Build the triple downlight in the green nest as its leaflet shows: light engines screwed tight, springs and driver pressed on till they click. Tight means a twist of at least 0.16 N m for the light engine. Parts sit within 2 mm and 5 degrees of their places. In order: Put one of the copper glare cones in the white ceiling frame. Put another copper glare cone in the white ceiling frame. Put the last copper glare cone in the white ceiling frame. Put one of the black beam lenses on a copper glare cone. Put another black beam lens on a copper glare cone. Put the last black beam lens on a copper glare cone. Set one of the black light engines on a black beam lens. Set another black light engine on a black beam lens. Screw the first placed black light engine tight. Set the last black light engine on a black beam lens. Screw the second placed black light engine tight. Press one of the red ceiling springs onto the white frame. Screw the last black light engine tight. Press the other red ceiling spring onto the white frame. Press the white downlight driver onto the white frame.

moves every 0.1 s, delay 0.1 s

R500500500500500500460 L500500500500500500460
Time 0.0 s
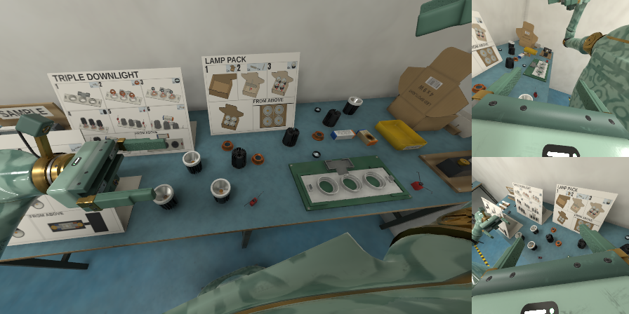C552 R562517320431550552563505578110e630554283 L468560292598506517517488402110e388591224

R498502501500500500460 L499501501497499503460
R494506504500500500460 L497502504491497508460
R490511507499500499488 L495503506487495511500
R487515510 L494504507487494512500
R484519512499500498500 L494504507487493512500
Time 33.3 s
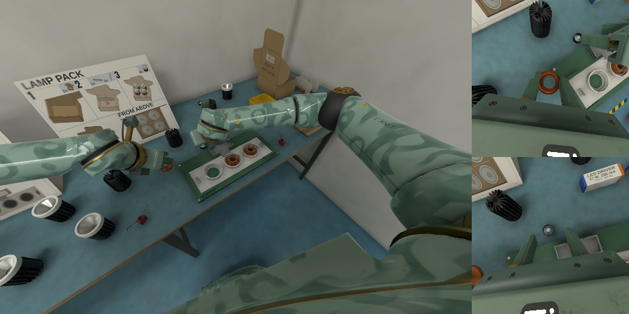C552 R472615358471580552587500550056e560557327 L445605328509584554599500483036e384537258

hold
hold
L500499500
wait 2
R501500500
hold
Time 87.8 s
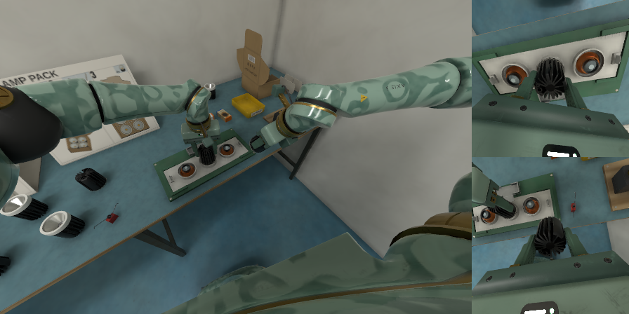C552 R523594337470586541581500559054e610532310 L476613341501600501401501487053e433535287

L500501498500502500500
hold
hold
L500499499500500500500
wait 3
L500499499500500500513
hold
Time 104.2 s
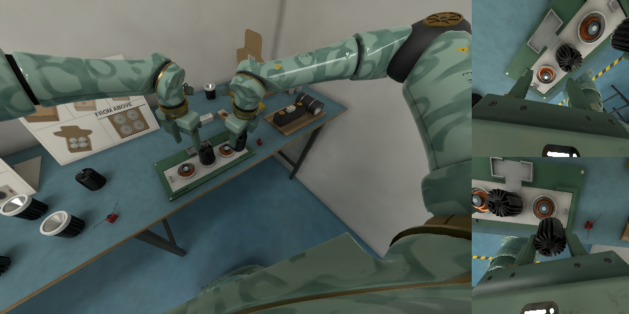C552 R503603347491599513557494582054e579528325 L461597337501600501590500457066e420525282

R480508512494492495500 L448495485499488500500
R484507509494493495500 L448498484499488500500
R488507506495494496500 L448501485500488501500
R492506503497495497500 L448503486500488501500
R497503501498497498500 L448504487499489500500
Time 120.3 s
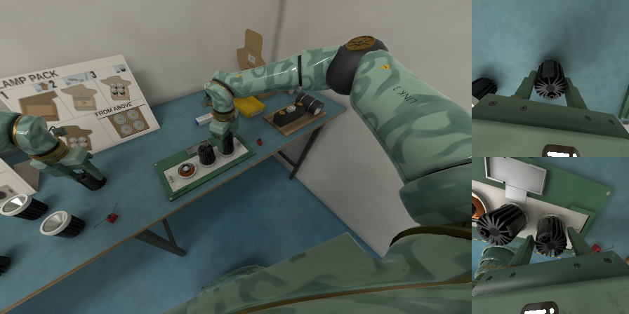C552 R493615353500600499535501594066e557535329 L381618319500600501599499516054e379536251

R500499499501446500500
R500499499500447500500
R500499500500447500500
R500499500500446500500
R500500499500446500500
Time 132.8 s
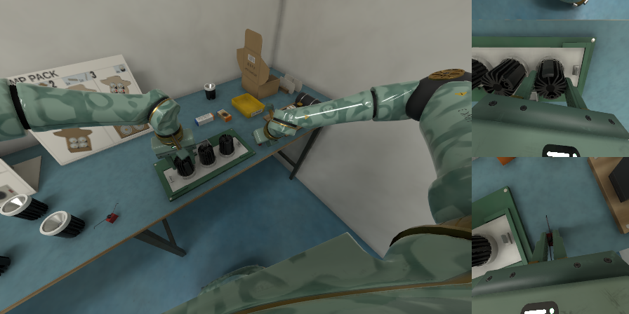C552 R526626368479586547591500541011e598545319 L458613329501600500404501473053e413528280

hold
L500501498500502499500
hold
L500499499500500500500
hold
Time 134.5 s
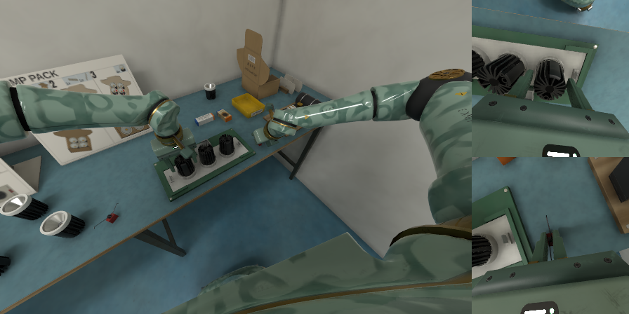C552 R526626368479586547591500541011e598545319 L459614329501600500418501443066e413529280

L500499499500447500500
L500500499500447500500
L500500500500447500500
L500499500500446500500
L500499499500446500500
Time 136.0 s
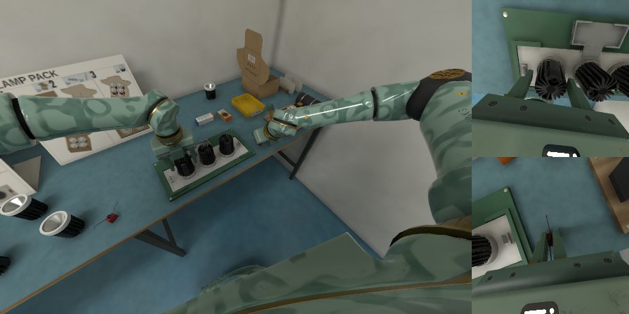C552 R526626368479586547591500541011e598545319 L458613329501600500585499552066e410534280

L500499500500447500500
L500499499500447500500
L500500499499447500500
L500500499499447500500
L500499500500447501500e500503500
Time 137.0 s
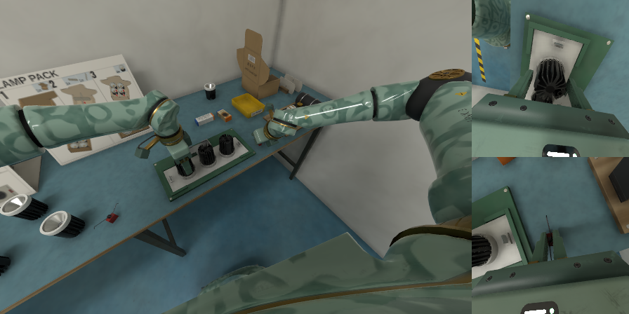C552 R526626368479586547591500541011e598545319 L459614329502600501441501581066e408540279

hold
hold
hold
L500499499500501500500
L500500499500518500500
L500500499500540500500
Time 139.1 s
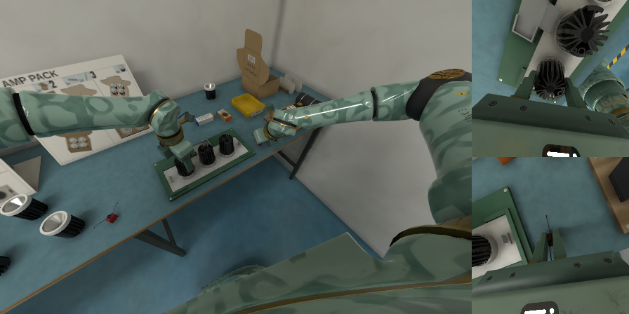C552 R526626368479586547591500541011e598545319 L458614329501600501570500428054e411532280

L499500499499554500500
L499500499500553500500
L499500499500553500500
L499500499500554500500
L499500499500554500500
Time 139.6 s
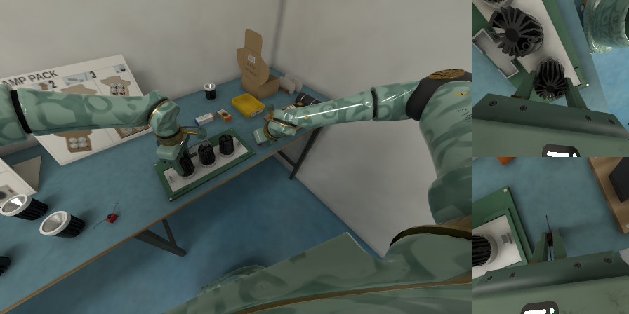C552 R526626368479586547591500541011e598545319 L458614329501600501475501403054e412530280

L499500499500554500500
L499500499501554500500
L499500499501553500500
L499500499501552500500
L499500499500535500500
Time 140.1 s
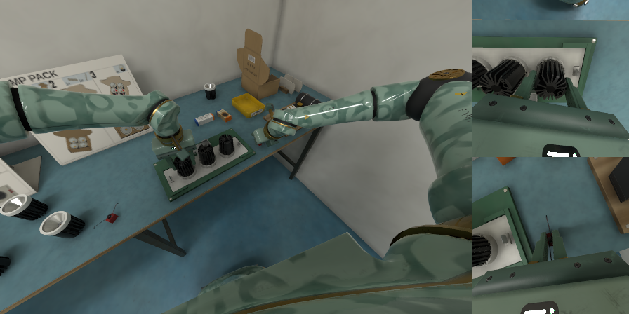C552 R526626368479586547591500541011e598545319 L458614329501600500404501473054e413529280

L499499499500513500500
hold
L499499499500500500500
hold
L499499499500500500512
hold
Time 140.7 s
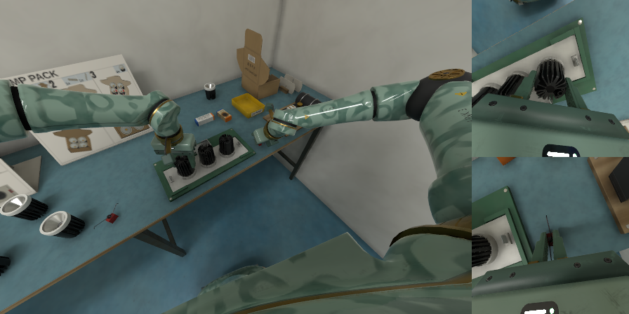C552 R526626368479586547591500541011e598545319 L458614329501600500400501504054e413529280

hold
hold
L501500500500498500500
L501500500500481500500
L500499500500461500500
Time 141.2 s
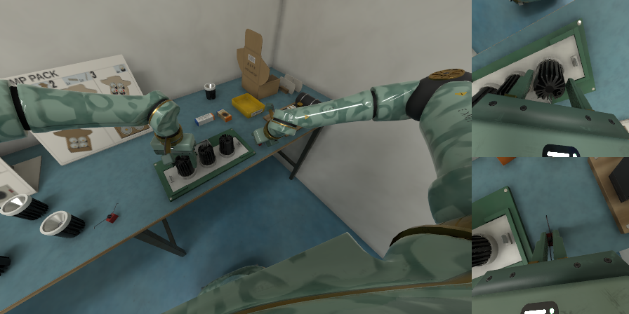C552 R526626368479586547591500541011e598545319 L458614329501600500400501503066e413529280

L500499500500450500500
L500500499500448500500
L500500499500448500500
L500499499500448500500
L500499500500448500500
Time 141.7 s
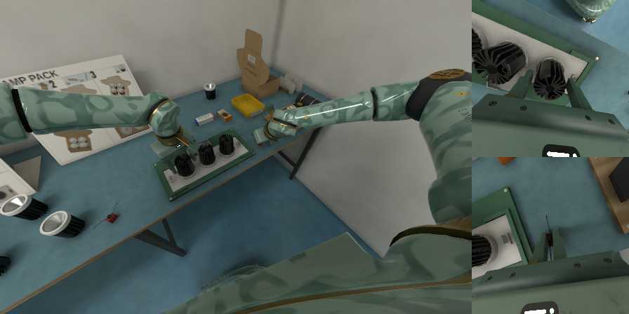C552 R526626368479586547591500541011e598545319 L458614329501600500435501424066e412530280

L500500500500448500500
L500500499500447500500e500500500
L500499499500447500500
L501499499500448500500
L501500499500448500500
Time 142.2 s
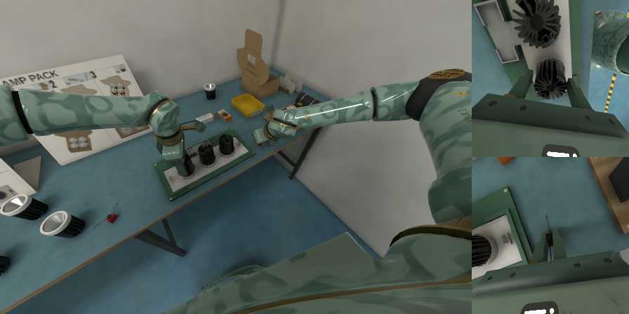C552 R526626368479586547591500541011e598545319 L458614329501600500529500404066e412531280

L500500500500448500500
L500499500500448500500
L500499500500448500500
L500500499500448500500
L500500499499448500500
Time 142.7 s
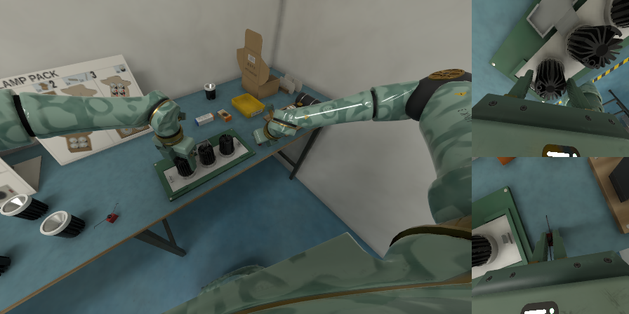C552 R526626368479586547591500541011e598545319 L459614329501600500596499473066e411533280

L500499500499448500500
L500499500500448500500
L500500499500448500500
L500500499500448500500e499502500
L500500499499449500500
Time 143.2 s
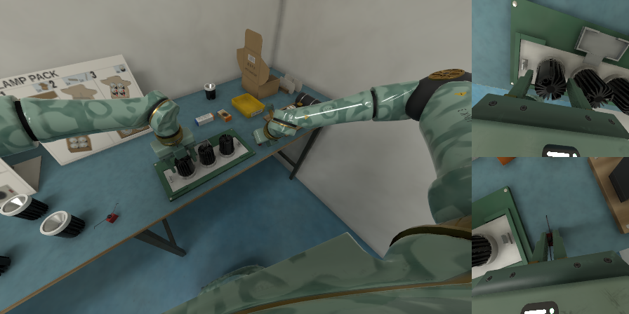C552 R526626368479586547591500541011e598545319 L458614329502600500574499567066e410536280

L500499499499465500500
hold
hold
L501500500500500501475
hold
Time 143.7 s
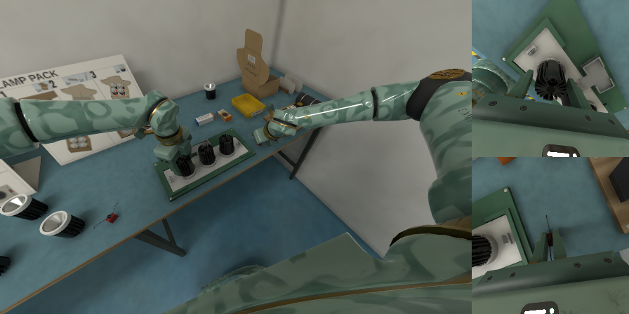C552 R526626368479586547591500541011e598545319 L458614329502600500532500595066e409536279

L500499499
hold
L500499499500502500500
L500499499501518500500
L500499499501538499500
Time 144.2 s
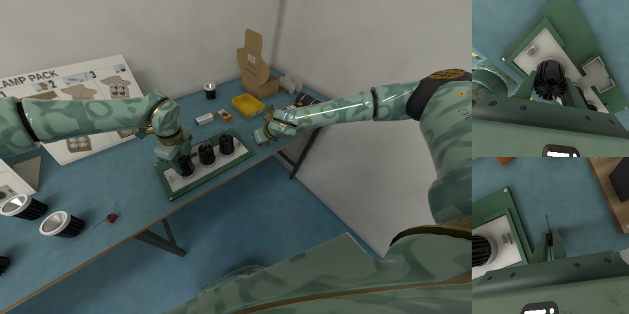C552 R526626368479586547591500541011e598545319 L458614329501600500536500593053e410536280

L500499499501547499500
L500499499501550499500
L500499499501551499500
L500499499501550499500
L500499499501550499500
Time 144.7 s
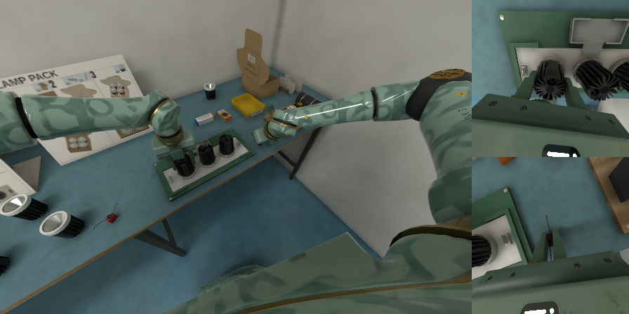C552 R526626368479586547591500541011e598545319 L458614329501600500596499529052e411534280

L500499499500551499500
L499499499500551499500
L499499499500550499500
L499499499500549499500
L499499499500549500500
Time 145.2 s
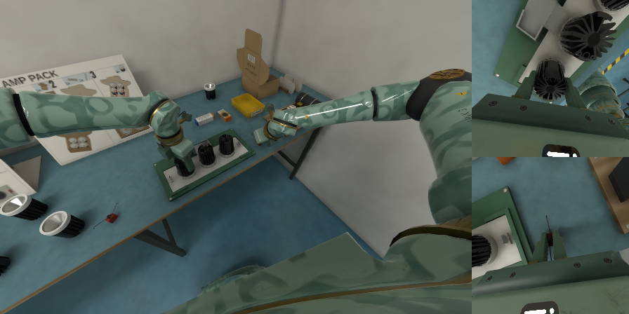C552 R526626368479586547591500541011e598545319 L458614329501600501578500437052e411532280

L499499499500544500500
L499499499500536500500
L499499499500528500500
L499499499500521500500
L499499499500512500500
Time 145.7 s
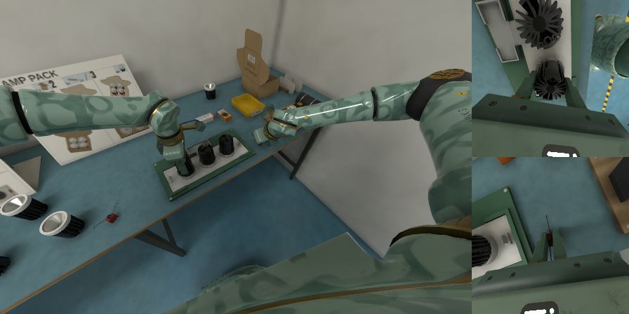C552 R526626368479586547591500541011e598545319 L459614329502600500520500402052e412531280

L499499499500505500500
hold
hold
L499499499500500500514
hold
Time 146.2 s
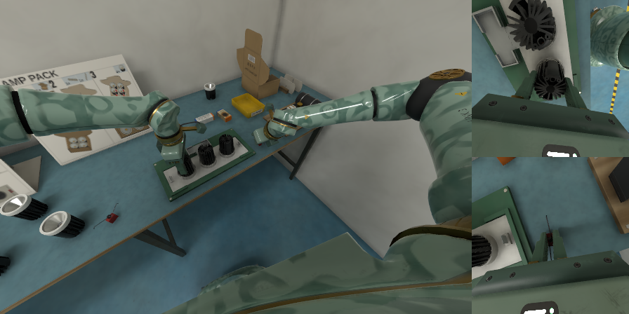C552 R526626368479586547591500541011e598545319 L459614329502600500513500401052e412531280

hold
hold
R500499500 L500499500500492500500
R500495500 L500499500500471500500
R499491499500499500500 L500498499499453501500
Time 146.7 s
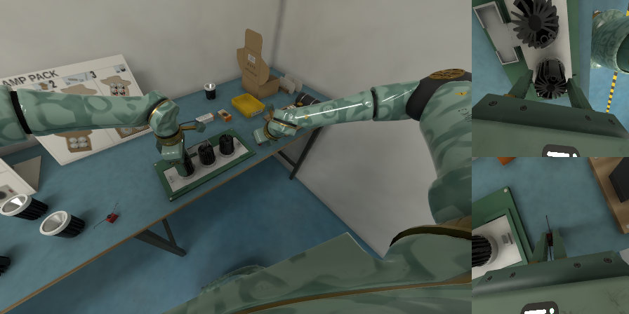C552 R526626368479586547591500541011e598545319 L458614329502600500524500403066e412531280

R498487498 L500497499499447501500
R495483499500498500500 L500495500500455500500
R489480498500497500500 L500490500501476500500
R483480497500496499500 L500483499
R477482496500494499500 L499475497502500499500
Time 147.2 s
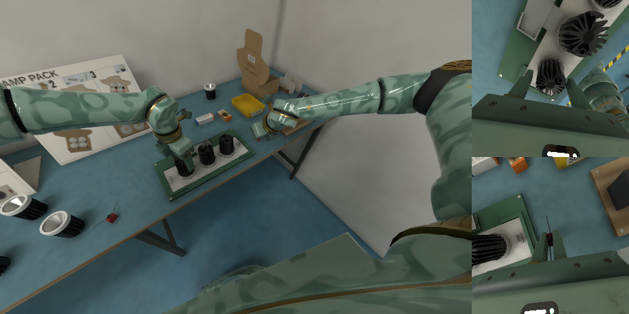C552 R523618367477586546589500545011e598541319 L458610329501600501581499442066e411531280

R472486495500494500500 L495475493505501496469
R472493493500495500500e480494509 L487484484509501493500
R474499492500495500500 L480495476512501491500
R479503492500496500500 L478502474514501489500
R485506493500497501500 L480505477514500489500
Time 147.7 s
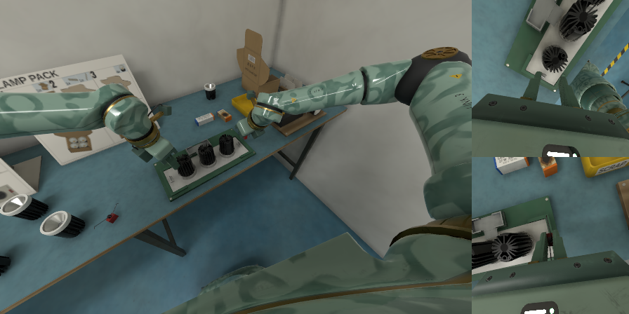C552 R509614364473586543584499554011e589538323 L452602321512598517580500440035e396526269

R491507496500497501500 L483506481514500490500
R495506498 L486507485513501490500
L488506489512501491500e477515464
L491504493509500494500
L496502496504500497500
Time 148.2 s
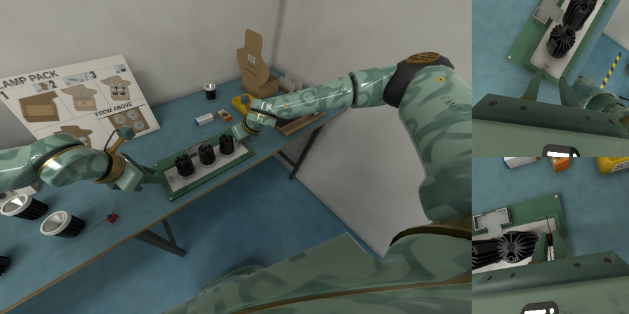C552 R505617363471586542583500556011e586540325 L443606313530587540580501440035e377535246

hold
hold
hold
R500503499
R499507499500499500500
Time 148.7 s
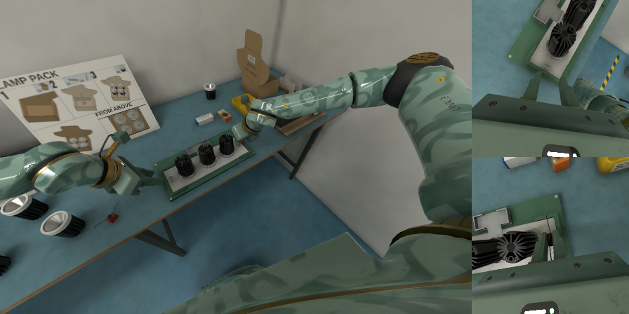C552 R505617363471586542583500556011e586540325 L442606313531586542580500440035e375536243

R499507500
R500506500
R501505499
R500506499
R500506499
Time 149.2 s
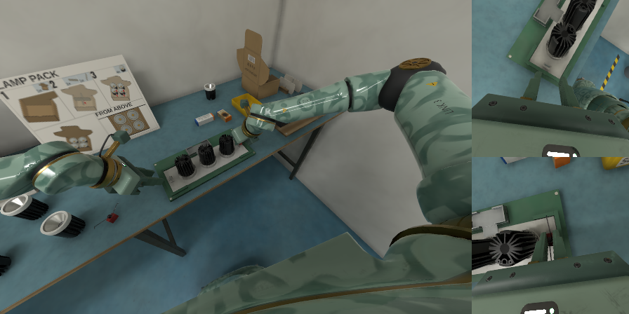C552 R505621363471586542582500557011e585542325 L442606313531586541580500440035e375536243

R500506499
R500506499
R500508499
hold
R500508499
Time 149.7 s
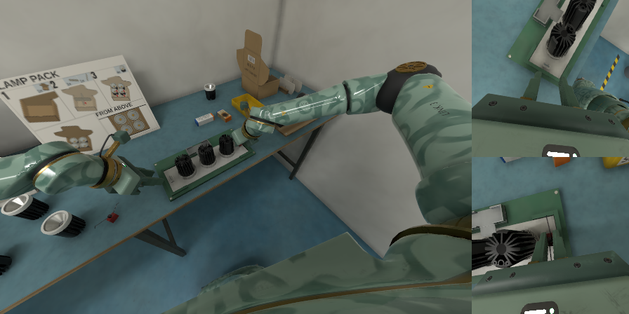C552 R505622363471585543582500557011e585544325 L442606313531586542580500440035e375536244

hold
hold
R500503499
R500499499
R500498499
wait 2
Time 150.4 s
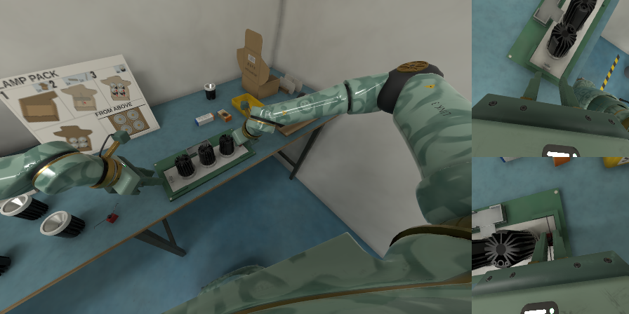C552 R505622363471586543582500557011e585544324 L442606313531586541580500440035e375536243

hold
R500499499
R500500499499500500513
hold
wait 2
R500499500
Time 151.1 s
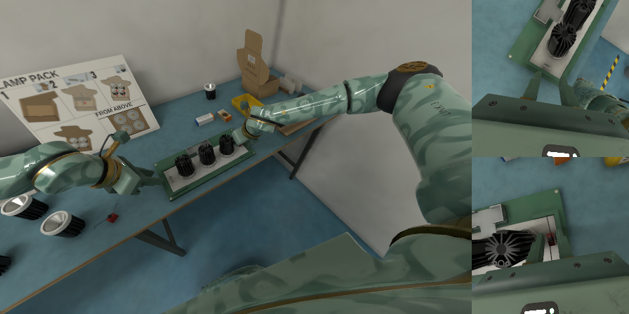C552 R505622363471586542582500557024e585544325 L442606313531586541580500440035e375536243

R500494499
R500487499
R500479500e502485500
R501473501500499500500
R503471510501495500500
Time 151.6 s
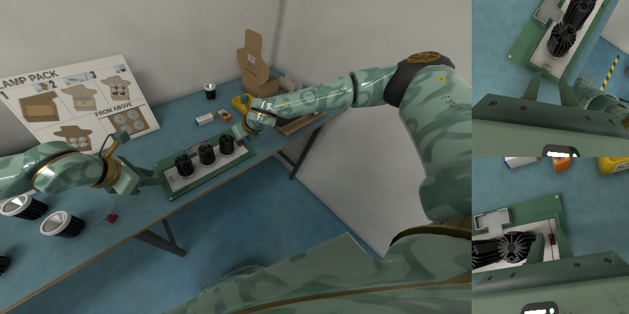C552 R505615363470586542582500557024e586540324 L443606313531586541580500440035e375536243

R506473521502491501534
R507477525502489502500
R506481523502489503500
R505486518503491502500
R505491512502494501500
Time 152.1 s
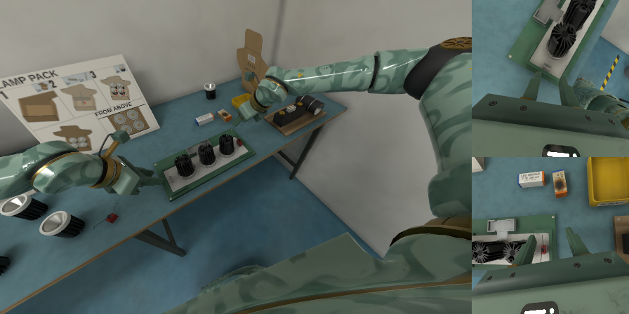C552 R508602374461583539571500570058e591534322 L442606313531586541580500440035e375536243

R503495506501498501500
hold
hold
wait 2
R501500499
R500501499
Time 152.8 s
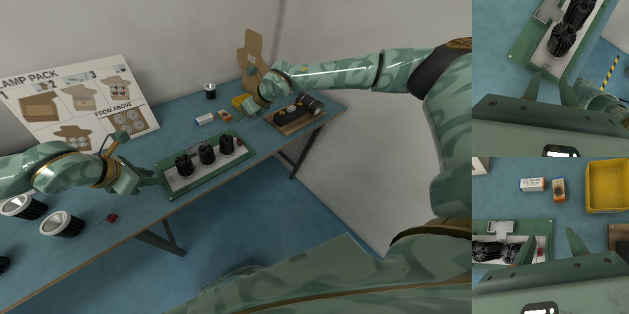C552 R509600376459582539569500573058e592534322 L442606313531586541580500440035e375536243

hold
hold
hold
B501498503
B503492513
B506483527
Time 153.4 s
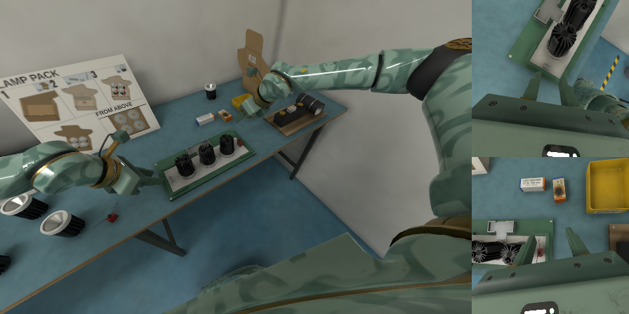C552 R509601376459582539569500573058e593534321 L443606313531586542580500440035e375536244

B509475541
B511468553
B514462562
B516459568
B516457571
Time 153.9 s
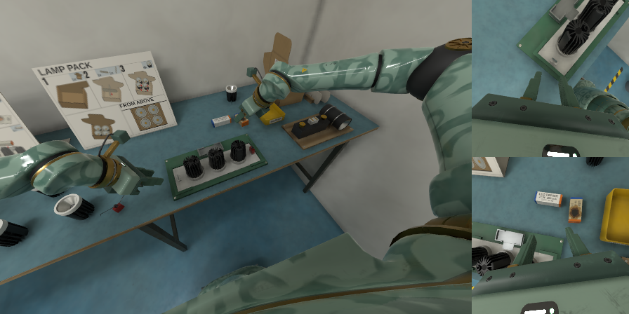C552 R508601376459582539569500573058e593534318 L442606313531586542580500440035e374536245

B517457571
B516458568
B514462562
B512468553
B509474541
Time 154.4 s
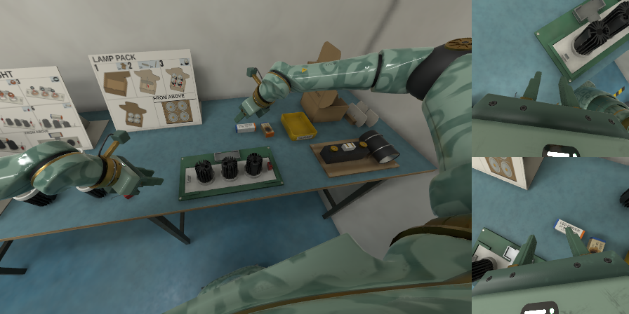C552 R508601376459582539569500573058e593534319 L442606313531586541580500440035e374536244

B506482528
B503492514
hold
hold
hold
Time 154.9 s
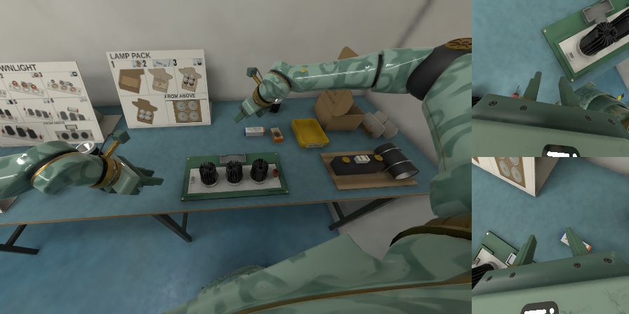C552 R509601376459583539569500573058e592534322 L443606313531586541580500440035e375536243

hold
hold
hold
R505503501499494498500 L493501498499502501500
R509507502499488496500 L486502497498504503500
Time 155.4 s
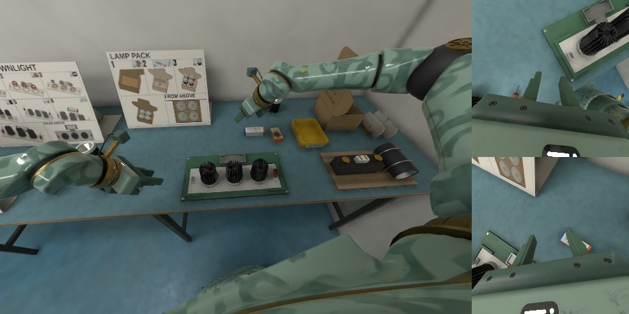C552 R509601376459583538568500574058e592534322 L442606312531586541580500439035e375536243

R510508503499485495500 L478502497496506504500
R510508503499484495500 L471502496495508505500
R510508503498484496500 L465502496495509505500
R510507503498484496500 L463501495494510505500
R510506504499484497500 L467501496494510505500
